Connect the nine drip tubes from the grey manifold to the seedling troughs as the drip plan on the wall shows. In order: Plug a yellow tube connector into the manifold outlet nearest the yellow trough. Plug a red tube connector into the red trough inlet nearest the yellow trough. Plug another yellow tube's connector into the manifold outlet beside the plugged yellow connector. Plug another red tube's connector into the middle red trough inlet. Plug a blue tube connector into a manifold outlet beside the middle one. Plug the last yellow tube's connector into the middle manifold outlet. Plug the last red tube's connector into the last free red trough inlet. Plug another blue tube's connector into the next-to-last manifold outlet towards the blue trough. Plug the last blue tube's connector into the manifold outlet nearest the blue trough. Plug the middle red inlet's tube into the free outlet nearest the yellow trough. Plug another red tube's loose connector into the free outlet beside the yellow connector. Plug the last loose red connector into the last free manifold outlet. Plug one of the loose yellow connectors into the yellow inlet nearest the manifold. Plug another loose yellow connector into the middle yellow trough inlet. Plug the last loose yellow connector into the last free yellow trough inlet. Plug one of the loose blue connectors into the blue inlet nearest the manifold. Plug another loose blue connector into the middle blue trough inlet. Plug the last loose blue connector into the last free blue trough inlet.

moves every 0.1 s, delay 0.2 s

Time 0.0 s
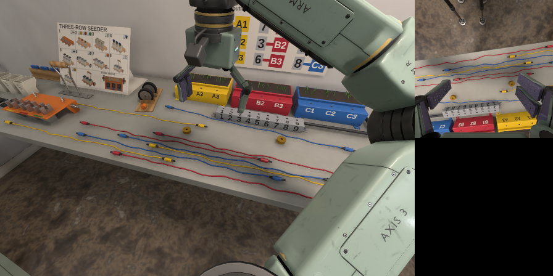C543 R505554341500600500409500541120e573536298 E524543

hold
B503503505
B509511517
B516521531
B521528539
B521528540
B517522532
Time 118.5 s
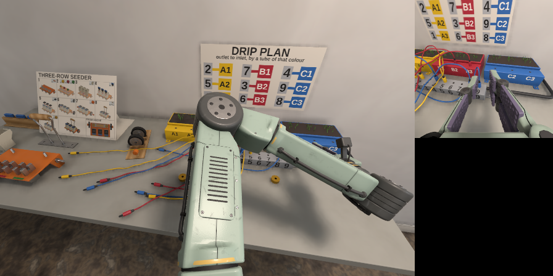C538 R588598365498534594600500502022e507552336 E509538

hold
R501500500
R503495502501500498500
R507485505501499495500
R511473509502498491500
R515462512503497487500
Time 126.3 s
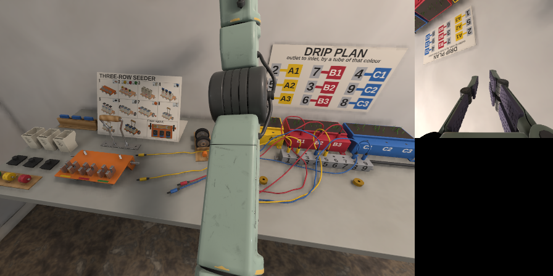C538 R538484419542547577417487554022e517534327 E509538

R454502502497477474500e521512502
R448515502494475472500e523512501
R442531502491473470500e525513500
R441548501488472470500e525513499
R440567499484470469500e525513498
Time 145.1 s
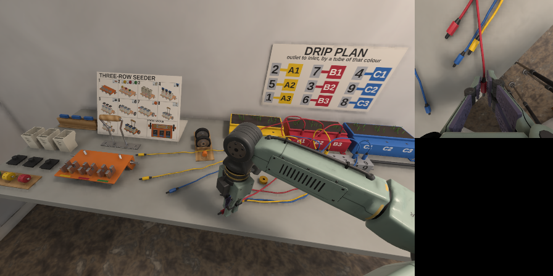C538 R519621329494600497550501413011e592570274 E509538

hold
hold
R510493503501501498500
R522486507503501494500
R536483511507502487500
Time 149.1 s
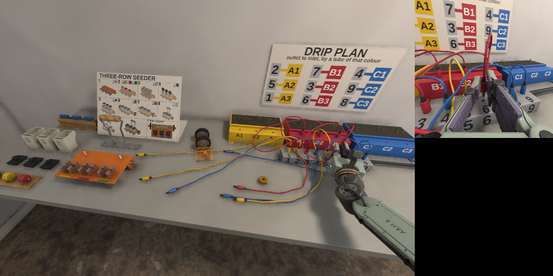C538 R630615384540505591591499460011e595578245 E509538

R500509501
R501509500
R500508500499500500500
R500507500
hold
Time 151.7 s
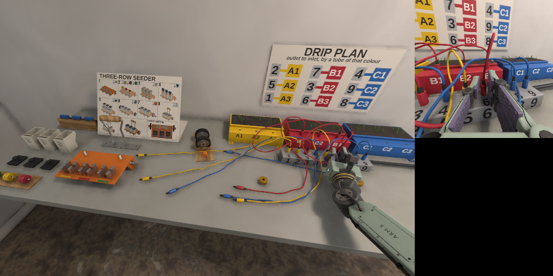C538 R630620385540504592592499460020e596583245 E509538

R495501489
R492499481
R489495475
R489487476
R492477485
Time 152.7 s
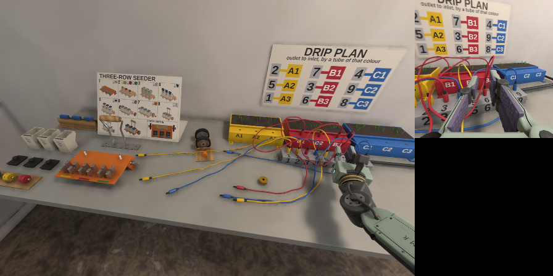C538 R624608373540505591592499460022e593568233 E509538

R456460512499513501500e493472522
R446474510496517503500e498487532
R441490505491519507500e502499543
R438501498487520511500e506514552
R435510493484521515500e506527566
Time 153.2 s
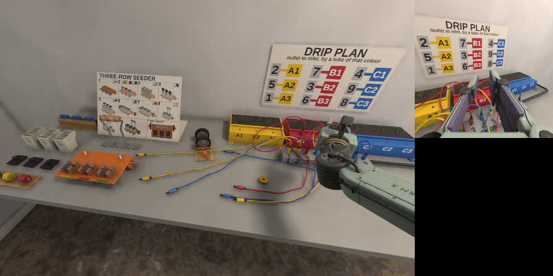C538 R607581377553507585585499447022e588546243 E509538

R438517488483522518500e497520573
R438520484483523522500e484501573
R439521481484523524500e476492565
R439522479486524527500e471483554
R443525478488526529500e474483539
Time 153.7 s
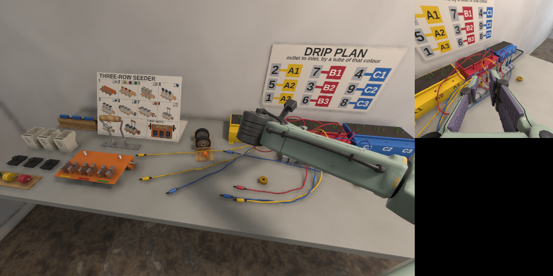C538 R571586372573547550557500418022e587552275 E509538

R446527476490528532500e482492527
R449530476492529536500e495508515
R458530480496528537500e507515499
R468530484500527536500e517525487
R478528489503524534500e525538478
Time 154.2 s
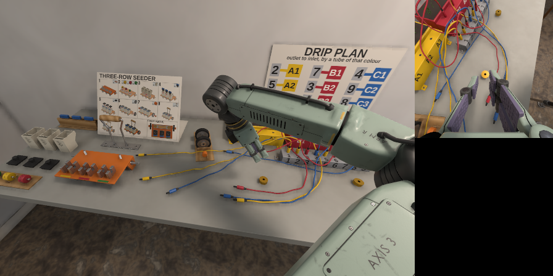C538 R540599360547588507513501401022e577547294 E509538

R488528495503518528500e525543476
R497526500503510519500
R500520502502505511500
R501509502501501505500
R501502501
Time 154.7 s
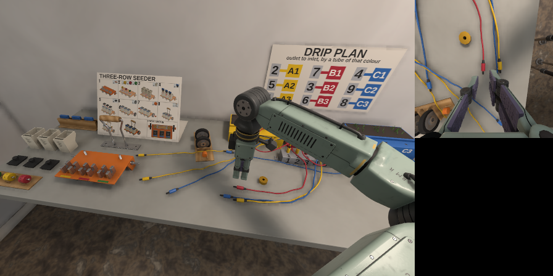C538 R530612355500600500478500402022e587564284 E509538

hold
hold
hold
R511516498
R521531496
R516533496e507517486
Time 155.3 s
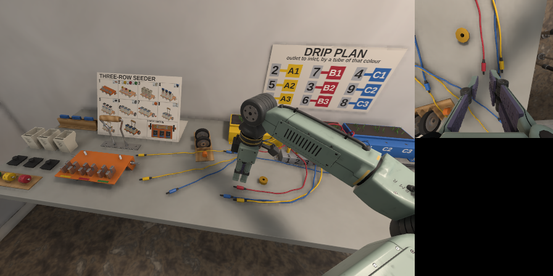C538 R530616355493600502476500403022e589567283 E509538

R505526498e503510494
R499520500
R499517501
R499509501
R499503500
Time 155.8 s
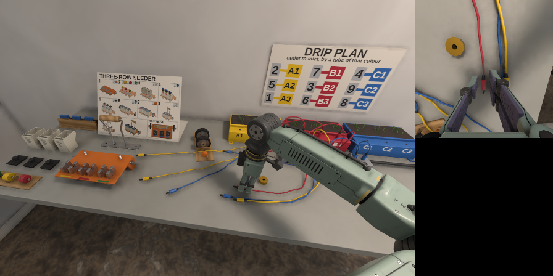C538 R536630354493600502476500403022e591575278 E509538

R500503500500500500478
hold
hold
R500502501
hold
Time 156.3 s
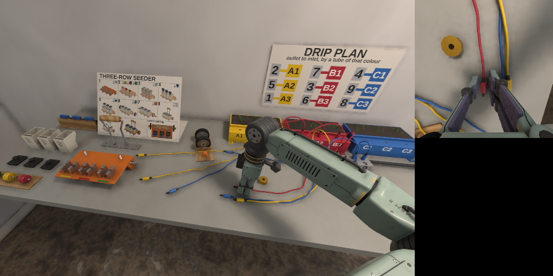C538 R536632354494600501476499403017e591576279 E509538

hold
hold
hold
R501490501
R501468501
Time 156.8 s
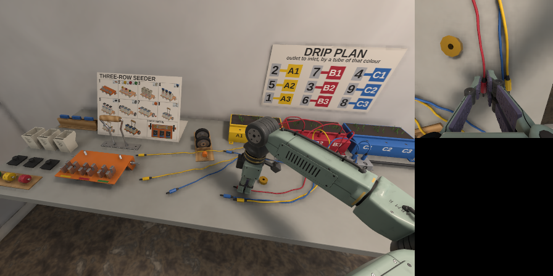C538 R536632354494600501476499403011e591576279 E509538

R501463500e499479498
R500478499e499488500
R500495500e500498500
hold
hold
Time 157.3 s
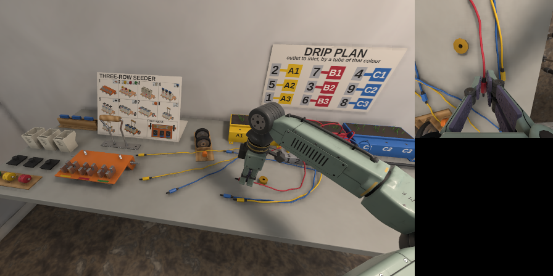C538 R536621354493600502476500403011e591570279 E509538

hold
R501490495500499499500
R503479490499497496500
R514471487497494484500e493465502
R528469489495491473500e486450508
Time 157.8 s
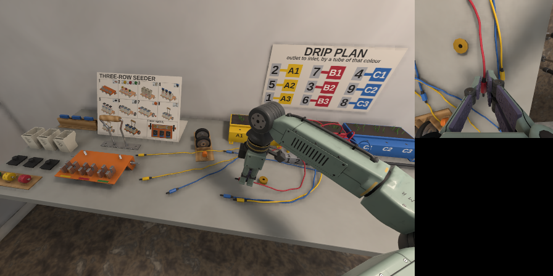C538 R536621353493600502476500403011e591570278 E509538

R543470497494490466500e482449510
R554473506495490465500e483458507
R558477512497490467500e485466503
R559479516499490469500e488472499
R560482517500489470500e491478495
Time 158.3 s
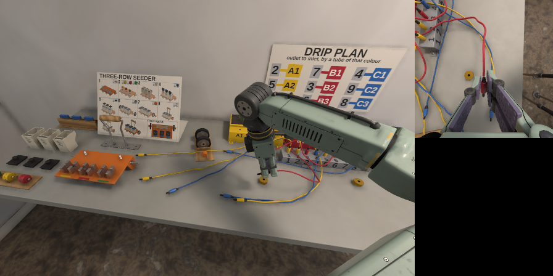C538 R553604350539592497492500400011e584548280 E509538

R561485518502488471500e496486491
R563487518503486471500e506502486
R562489518504485472500e515518482
R561492517506484473500e520527475
R561496515507482474500e522532466
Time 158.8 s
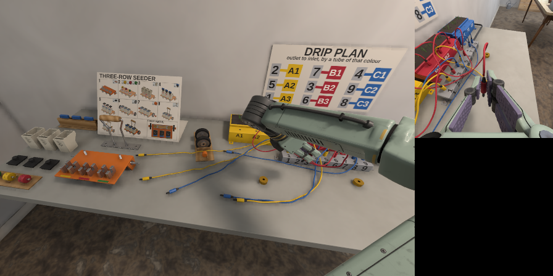C538 R582595358578562508510500401011e582540277 E509538

R563501513509478475500e521532454
R560507511509475479500
R554518507507471486500
R549529503504468493500
R536538499502470496500
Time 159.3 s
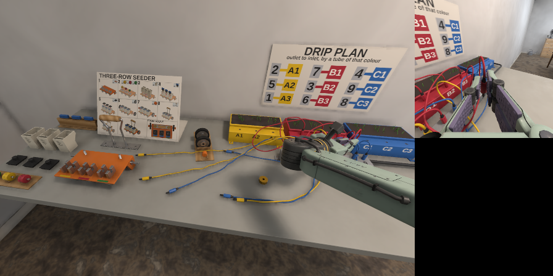C538 R618593367588516545546500411011e591554258 E509538

R523542498502474497500
R512539500501482498500
R507530503500491499500
R504517513500496500500
R503505522
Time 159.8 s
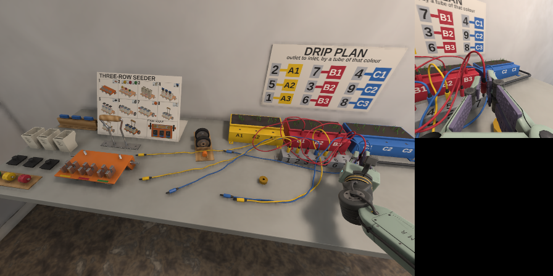C538 R636611368558505581581498442011e594573235 E509538

R504500526
R504499525
R503499521
R502498517
R502499510
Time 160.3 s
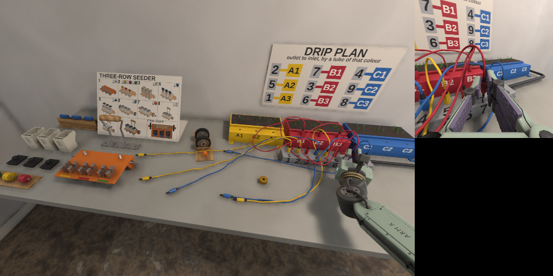C538 R638615377555505583583498445011e595579244 E509538

hold
hold
hold
hold
R499504500e500500501
R499507500e501504502
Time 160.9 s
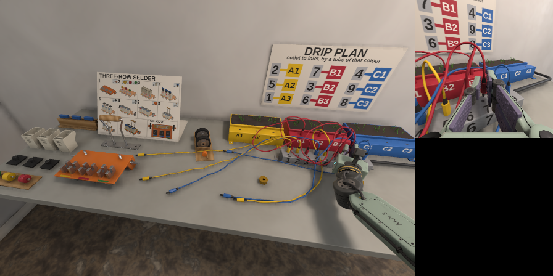C538 R639614383556505583583498444011e596579248 E509538

R500508501e501505502
R500509500
R500510500
R500508500499500500500
R500506500
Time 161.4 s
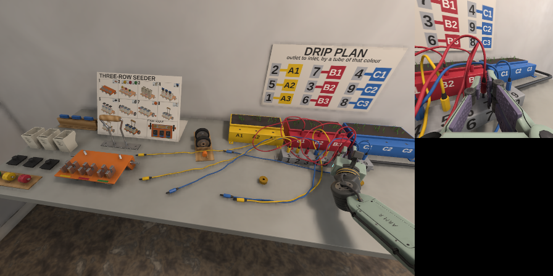C538 R639618383556505583583498444011e596581249 E509538

hold
R500506500
hold
hold
hold
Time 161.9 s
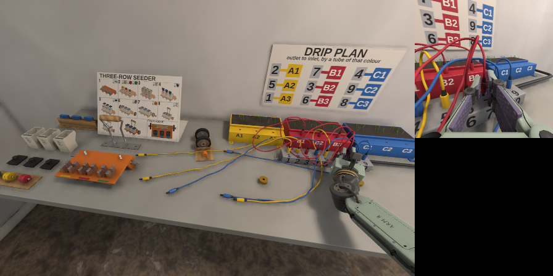C538 R639619384556505583583497444011e596582249 E509538

R500512500498500502500
R500519501497500502500
R501525501496500503500
R501529501
R501529501495500504500
R500526501
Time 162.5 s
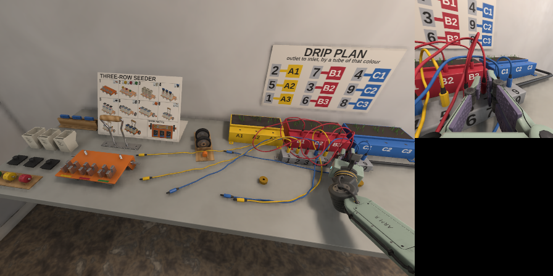C538 R639620384556505583583497444011e596584251 E509538

R500516500496500503500
R500509500497500502500
R500502499499500501500
R499496499500500500500
R499495499
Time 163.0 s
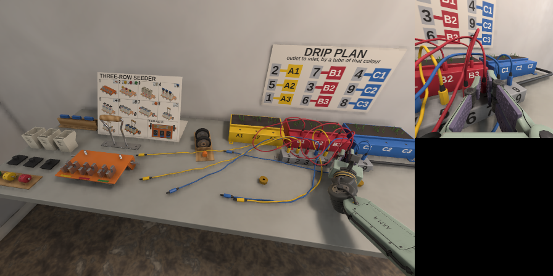C538 R639621384556505583583497444011e596584250 E509538

hold
hold
R500495499501500500511
hold
hold
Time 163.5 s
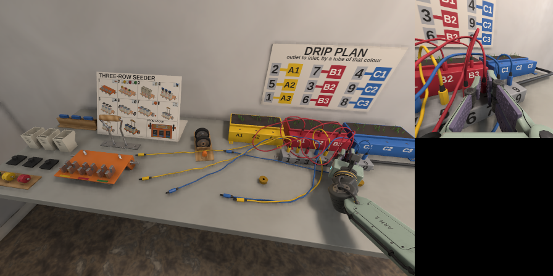C538 R638621383556505583583498444011e595583249 E509538

hold
R497501497
R492500490
R488499482
R485496476
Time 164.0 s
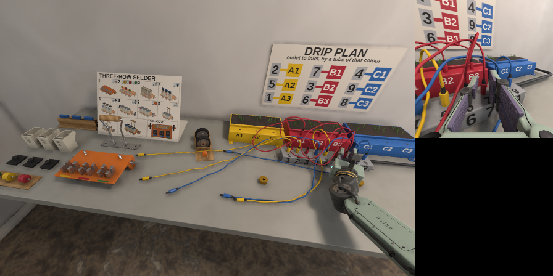C538 R638620383556505583583498444022e595583248 E509538

R484489478
R487480486
R482472494
R473468497e497466498
R461466499e496464502
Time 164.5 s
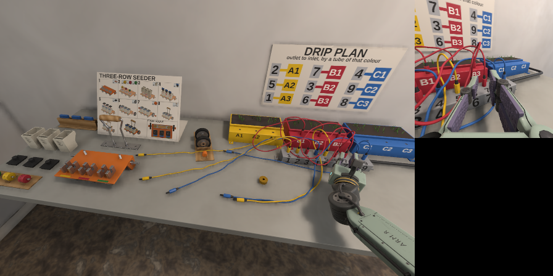C538 R631615373556505583583498444022e595578239 E509538

R450468501
R444473503
R441477505
R441481507497502503500
R439484508493504506500e498483533
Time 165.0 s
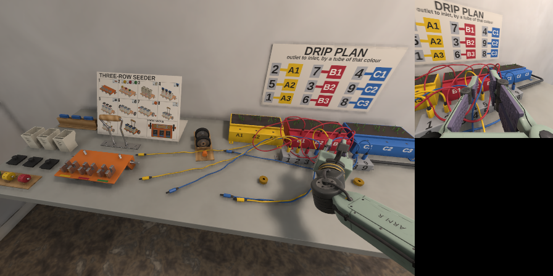C538 R609598372556505583583498444022e593561240 E509538

R438487508489506509500e498489540
R439491508486507511500e497497548
R437493508484508512500e491492558
R438495508484509513500
R437495509484509515500
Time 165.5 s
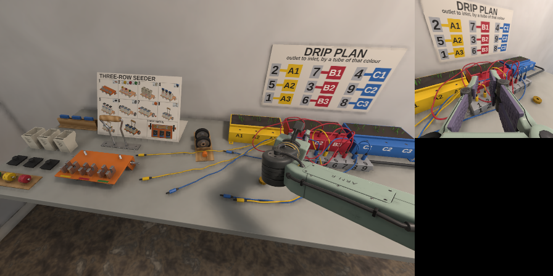C538 R577591376561524576578499438022e591554258 E509538

R438496509484509516500
R437497508484510517500e467490562
R437498508485510518500e462490557
R437499508486510519500e461496552
R437501509486511519500e460503549
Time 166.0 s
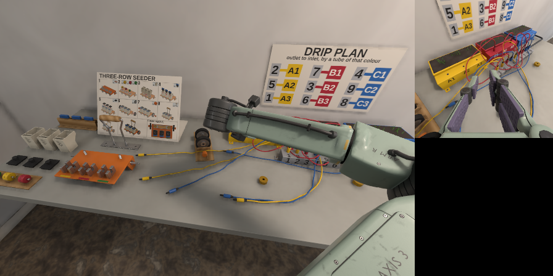C538 R543589380560560553567499426022e578549292 E509538

R437502509486511520500e459504544
R436503509487511520500e459498535
R438504509489511520500e461501530
R438505509490511520500e464510528
R437506509491511521500e465516527
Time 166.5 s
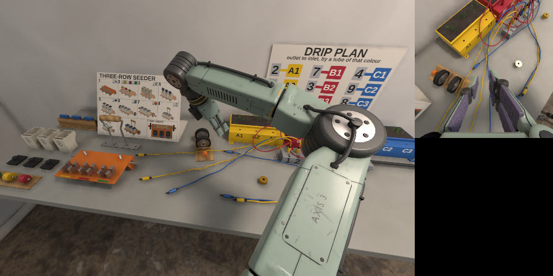C538 R509589384540589523551499414022e556548317 E509538

R439507510493511520500e468518523
R438509510494512519500e467518521
R439510510496512517500e468517518
R439512510497512514500e467516515
R441515511499512509500e462511513
